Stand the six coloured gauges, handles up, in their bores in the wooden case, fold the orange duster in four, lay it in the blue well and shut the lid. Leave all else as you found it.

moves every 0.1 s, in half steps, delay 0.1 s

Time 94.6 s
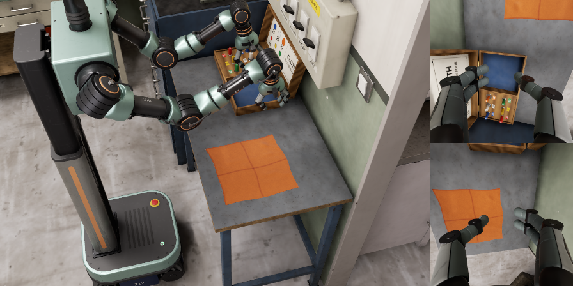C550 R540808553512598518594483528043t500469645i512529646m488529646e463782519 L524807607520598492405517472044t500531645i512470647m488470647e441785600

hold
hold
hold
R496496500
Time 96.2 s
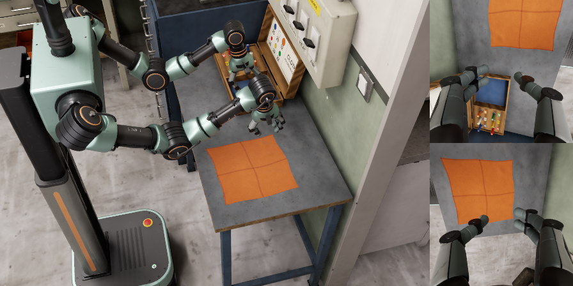C550 R532807518513598518595483526043t500469645i512529646m488529646e456782490 L517807572520598492405517474044t500531645i512470647m488470647e435785571

B481462496
B486473497
B493487498
hold
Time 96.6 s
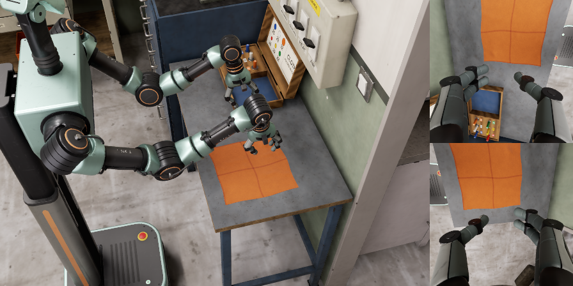C550 R528807500513597518595483525043t500469645i512529646m488529646e451782470 L514807555520598492405517475044t500531645i512470647m488470647e431785552

hold
hold
hold
hold
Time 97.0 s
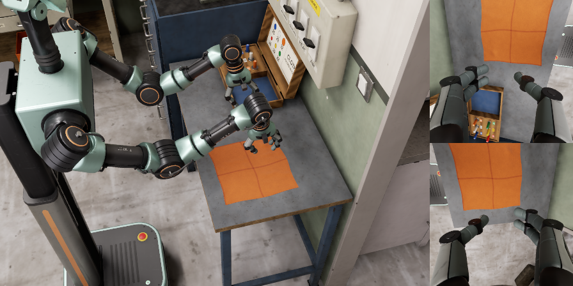C550 R529808502513598517595483525043t500469645i512529646m488529646e450782470 L514808557520598491405517475044t500531645i512470647m488470647e431785552

hold
hold
hold
hold
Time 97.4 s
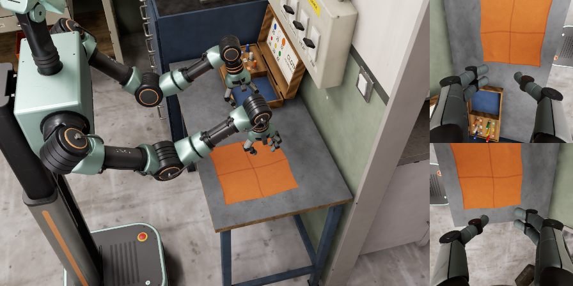C550 R528807500513598518595483525043t500469645i512529646m488529646e450782469 L514807555520598491405517475044t500531645i512470647m488470647e431785551

hold
L497498499
R496506497e504506498 L496506497e503506501
R497518499e504518498 L496518497e503518501
